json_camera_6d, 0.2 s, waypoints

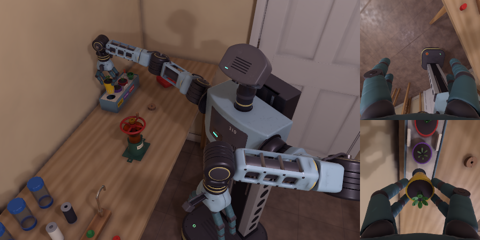R -387 -211 1527, 0 74 67, 98 13 -15, 42, tips 18 -29 131, 19 29 131, -19 29 131, -19 -29 131. L 83 253 757, 0 74 67, -56 -56 61, 112, tips 19 66 131, 19 -66 131, -19 -66 131, -19 66 131. Base. Camera 1890, 1 -74 -67
{"right": {"position": [-0.387, -0.211, 1.527], "rotation": [0.198, -0.656, 0.728, 0.980, 0.133, -0.147], "gripper": 0.042, "thumb": [0.018, -0.029, 0.131], "index": [0.019, 0.029, 0.131], "middle": [-0.019, 0.029, 0.131], "ring": [-0.019, -0.029, 0.131]}, "left": {"position": [0.083, 0.253, 0.757], "rotation": [-0.827, 0.375, -0.419, -0.562, -0.556, 0.612], "gripper": 0.112, "thumb": [0.019, 0.066, 0.131], "index": [0.019, -0.066, 0.131], "middle": [-0.019, -0.066, 0.131], "ring": [-0.019, 0.066, 0.131]}, "base": [0.000, 0.000, 0.000]}

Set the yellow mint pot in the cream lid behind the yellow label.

{"right": {"position": [-0.390, -0.206, 1.531], "rotation": [0.199, -0.653, 0.731, 0.980, 0.136, -0.145], "gripper": 0.027, "thumb": [0.018, -0.022, 0.130], "index": [0.019, 0.016, 0.128], "middle": [-0.019, 0.016, 0.128], "ring": [-0.019, -0.017, 0.128]}, "left": {"position": [0.083, 0.253, 0.757], "rotation": [-0.827, 0.375, -0.419, -0.562, -0.557, 0.612], "gripper": 0.112, "thumb": [0.019, 0.066, 0.131], "index": [0.019, -0.066, 0.131], "middle": [-0.019, -0.066, 0.131], "ring": [-0.019, 0.066, 0.131]}, "base": [0.000, 0.000, 0.000]}
